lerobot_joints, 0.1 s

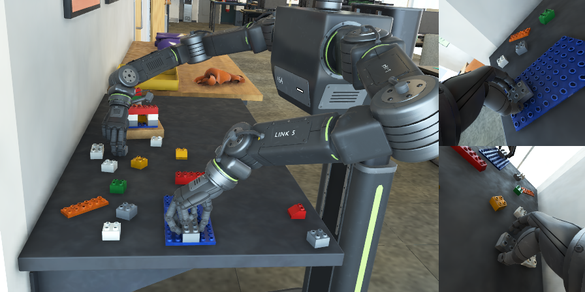R joints 66 54 -84 88 105 -49 -52, 525 -209 20, 0 0 -100, 31 95 0, 52, tips 13 7 105, 20 71 106, 5 72 105, -8 34 55, -18 33 50. L joints 75 73 -108 129 26 -51 73, 427 243 22, 1 0 -100, -99 16 -1, 29, tips 13 -17 104, 21 -59 105, 4 -59 105, -8 -36 47, -19 -36 42. Torso joints 716. Base. Camera 606 955 465, -29 -89 -35, -96 28 7
{"right_j1.pos": 65.8, "right_j2.pos": 54.0, "right_j3.pos": -84.1, "right_j4.pos": 87.7, "right_j5.pos": 105.3, "right_j6.pos": -48.6, "right_j7.pos": -51.6, "right_grip.pos": 64, "right_thumb_x.pos": 12.7, "right_thumb_y.pos": 7.2, "right_thumb_z.pos": 104.6, "right_index_x.pos": 19.6, "right_index_y.pos": 71.1, "right_index_z.pos": 105.5, "right_middle_x.pos": 5.2, "right_middle_y.pos": 71.6, "right_middle_z.pos": 105.3, "right_ring_x.pos": -8.4, "right_ring_y.pos": 33.7, "right_ring_z.pos": 55.4, "right_little_x.pos": -18.2, "right_little_y.pos": 33.0, "right_little_z.pos": 50.0, "left_j1.pos": 74.7, "left_j2.pos": 72.7, "left_j3.pos": -107.6, "left_j4.pos": 129.0, "left_j5.pos": 26.3, "left_j6.pos": -50.7, "left_j7.pos": 72.7, "left_grip.pos": 36, "left_thumb_x.pos": 13.4, "left_thumb_y.pos": -16.6, "left_thumb_z.pos": 104.4, "left_index_x.pos": 20.9, "left_index_y.pos": -58.6, "left_index_z.pos": 104.9, "left_middle_x.pos": 3.8, "left_middle_y.pos": -58.5, "left_middle_z.pos": 104.8, "left_ring_x.pos": -8.5, "left_ring_y.pos": -35.9, "left_ring_z.pos": 46.7, "left_little_x.pos": -18.9, "left_little_y.pos": -35.5, "left_little_z.pos": 42.5, "t1.pos": 716.1, "forward.pos": 0.0, "left.pos": 0.0, "turn_left.pos": 0.0}

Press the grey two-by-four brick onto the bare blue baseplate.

{"right_j1.pos": 65.7, "right_j2.pos": 53.9, "right_j3.pos": -84.0, "right_j4.pos": 87.5, "right_j5.pos": 105.4, "right_j6.pos": -48.6, "right_j7.pos": -51.8, "right_grip.pos": 38, "right_thumb_x.pos": 12.7, "right_thumb_y.pos": 19.0, "right_thumb_z.pos": 104.6, "right_index_x.pos": 19.6, "right_index_y.pos": 60.3, "right_index_z.pos": 105.5, "right_middle_x.pos": 5.2, "right_middle_y.pos": 59.8, "right_middle_z.pos": 105.3, "right_ring_x.pos": -8.4, "right_ring_y.pos": 33.8, "right_ring_z.pos": 55.3, "right_little_x.pos": -18.0, "right_little_y.pos": 32.8, "right_little_z.pos": 50.7, "left_j1.pos": 74.5, "left_j2.pos": 72.6, "left_j3.pos": -107.7, "left_j4.pos": 128.9, "left_j5.pos": 26.0, "left_j6.pos": -50.5, "left_j7.pos": 72.8, "left_grip.pos": 44, "left_thumb_x.pos": 13.4, "left_thumb_y.pos": -11.6, "left_thumb_z.pos": 104.4, "left_index_x.pos": 20.9, "left_index_y.pos": -65.1, "left_index_z.pos": 104.9, "left_middle_x.pos": 4.4, "left_middle_y.pos": -64.1, "left_middle_z.pos": 104.8, "left_ring_x.pos": -8.5, "left_ring_y.pos": -35.5, "left_ring_z.pos": 48.2, "left_little_x.pos": -18.3, "left_little_y.pos": -35.0, "left_little_z.pos": 44.0, "t1.pos": 716.2, "forward.pos": 0.0, "left.pos": -0.1, "turn_left.pos": 0.0}
